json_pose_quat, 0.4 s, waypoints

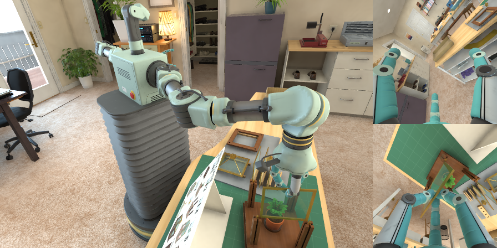R -6 -825 291, 2 -6 -100, 76 65 -3, 0, tips 0 -9 147, 6 5 146, -6 5 146. L 419 325 334, 57 -81 -13, -79 -50 -36, 142, tips 0 82 147, 71 -41 147, -71 -41 147. Base. Camera -418 -973 740, 49 69 -52, 79 -61 -7
{"right": {"position": [-0.006, -0.825, 0.291], "rotation": [0.021, 0.416, 0.909, -0.025], "gripper": 0.000, "thumb": [0.000, -0.009, 0.147], "index": [0.006, 0.005, 0.146], "middle": [-0.006, 0.005, 0.146]}, "left": {"position": [0.419, 0.325, 0.334], "rotation": [0.191, 0.593, -0.462, 0.631], "gripper": 0.142, "thumb": [0.000, 0.082, 0.147], "index": [0.071, -0.041, 0.147], "middle": [-0.071, -0.041, 0.147]}, "base": [0.000, 0.000, 0.000]}

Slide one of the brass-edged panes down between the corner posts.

{"right": {"position": [-0.008, -0.823, 0.282], "thumb": [0.001, 0.007, 0.138], "index": [-0.006, -0.007, 0.136], "middle": [0.006, -0.004, 0.137]}, "left": {"rotation": [0.191, 0.593, -0.462, 0.632]}}
